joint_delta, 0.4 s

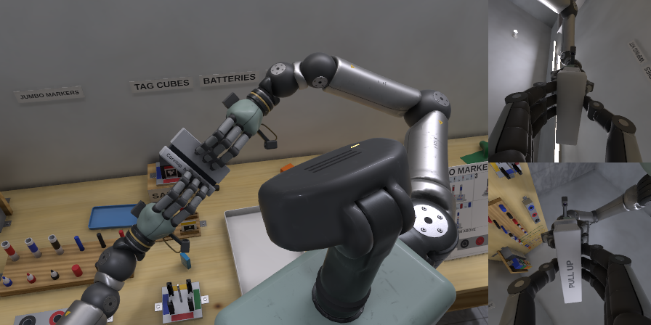R joints 95 61 -71 117 -42 41 36, 462 -50 493, -7 91 -41, -78 21 59, 25, tips 0 -22 144, 23 21 146, 0 21 146, -23 21 146. L joints 50 54 -75 122 23 34 23, 449 -2 453, 4 -86 51, 78 -29 -55, 33, tips 0 27 144, 23 -25 147, 0 -25 147, -23 -25 147. Torso joints 774. Base. Camera -65 248 1071, 57 -42 -71, -59 -81 1

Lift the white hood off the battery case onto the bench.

R517523508479476546486485t500534482i500480492m500480492r500480492 L499501500501501500499485t500466483i500520494m500520494r500520494 B500500500
